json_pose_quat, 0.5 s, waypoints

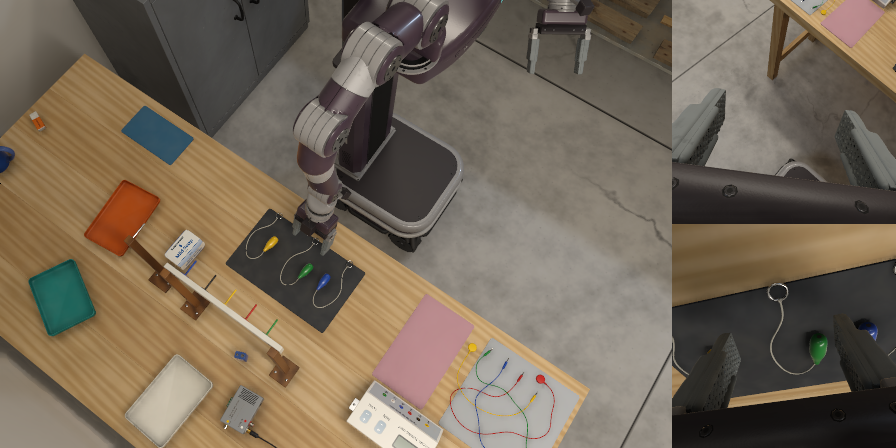R 42 -568 54, -1 -30 -95, 100 -4 0, 80. L 335 -19 390, 41 -62 -67, -83 -55 0, 94. Base. Camera 394 -935 1554, -20 27 -94, 82 57 -1
{"right": {"position": [0.042, -0.568, 0.054], "rotation": [0.107, 0.713, 0.684, -0.111], "gripper": 0.080}, "left": {"position": [0.335, -0.019, 0.390], "rotation": [0.192, 0.805, -0.433, 0.358], "gripper": 0.094}, "base": [0.000, 0.000, 0.000]}

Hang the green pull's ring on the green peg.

{"right": {"position": [0.042, -0.564, 0.018], "rotation": [0.105, 0.710, 0.687, -0.113], "gripper": 0.026}}
